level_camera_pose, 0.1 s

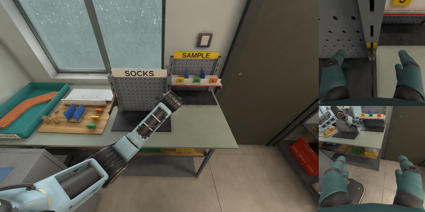R 418 347 -30, -24 48 85, 97 5 25, 112, tips 19 -66 131, 19 66 131, -19 66 131, -19 -66 131. L 49 487 536, 2 68 74, 100 1 -3, 112, tips 19 66 131, 19 -66 131, -19 -66 131, -19 66 131. Base. Head 11 44. Camera 613, 0 69 72, 100 0 0
R605587242476548585597505525112t500500500i500500500m500500500r500500500 L512622384502568574600501497112t500500500i500500500m500500500r500500500 B500500500 E500500

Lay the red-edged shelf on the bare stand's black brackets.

L512613379502568573600501496112
